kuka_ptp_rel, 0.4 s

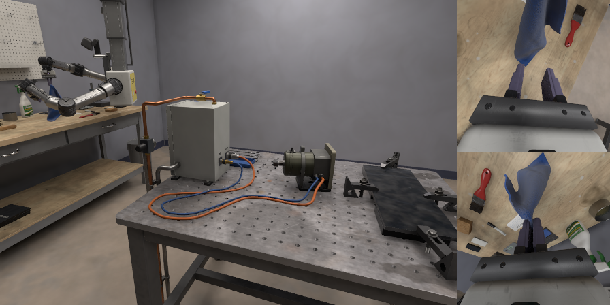R joints 107 2 -83 71 -76 102 -41, 526 76 279, 0 0 -100, 92 39 0, 4. L joints 62 48 -41 92 116 -93 -56, 532 242 182, -13 -75 -64, -99 17 0, 34. Torso joints 282. Base. Camera -427 2515 443, -18 -93 -31, -98 19 0

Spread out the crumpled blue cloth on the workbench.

R: PTP_REL {A1 0.02, A2 -0.05, A3 -0.02, A4 -0.21, A5 -0.06, A6 0.01, A7 -0.16}
R: GRIP(0.0)
L: PTP_REL {A1 -5.16, A2 6.09, A3 -0.45, A4 19.06, A5 -7.21, A6 17.11, A7 19.73}
